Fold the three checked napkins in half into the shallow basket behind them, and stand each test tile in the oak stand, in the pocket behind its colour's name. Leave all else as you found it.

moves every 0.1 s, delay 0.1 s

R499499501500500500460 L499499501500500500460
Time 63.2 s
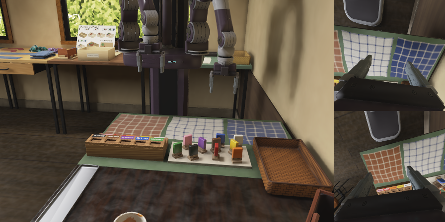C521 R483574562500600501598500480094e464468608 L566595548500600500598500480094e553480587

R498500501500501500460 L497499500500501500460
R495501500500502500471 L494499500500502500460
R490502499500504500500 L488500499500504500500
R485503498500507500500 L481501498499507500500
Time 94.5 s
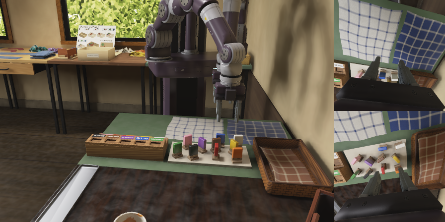C521 R552598475501600500599499488050e526496519 L558598524500600500599500488050e571481558

B440479501
B444481500
B449483500
B458485500
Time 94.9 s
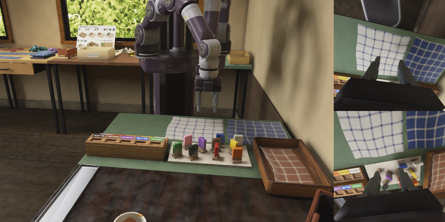C521 R538597499501600500599499488050e512496543 L544597547500600500599500488050e557482582

B466488500
B476492500
B486495500
hold
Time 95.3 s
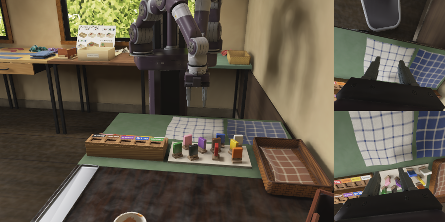C521 R530597511501600500599499488050e504496557 L536597560500600500599500488050e549482595

hold
hold
hold
hold
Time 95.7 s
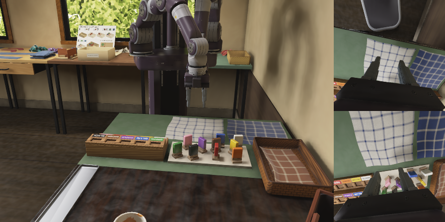C521 R531598511501600500599499488050e503496558 L537598559500600500599500488050e548482597

R499503502 L500503501
R500509501 L501509500
R500516500500501500500 L502516499500501500500
R499522500 L502522498
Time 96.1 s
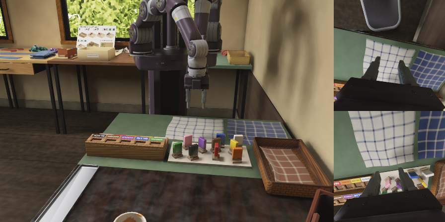C521 R531600511501600500599499488050e503497557 L537601560500600500599500488050e548483595

R499527500500501500500 L502527499500501500500
R499529500 L502529499
R499530501499501500500 L502529498499501500500
R499529501499502500500 L501529499499502500500
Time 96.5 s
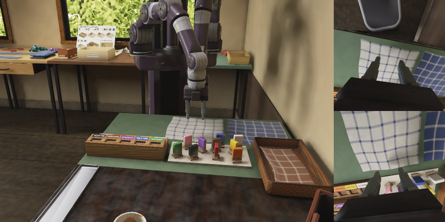C521 R530611511500600501599500487050e505505554 L538611559500600501599500487050e546491589

R500526502 L501526499
R500524501500501500500 L501524500499501501500
R500521501499501500500 L501521500
R499518500499501500500 L500518500500501500500
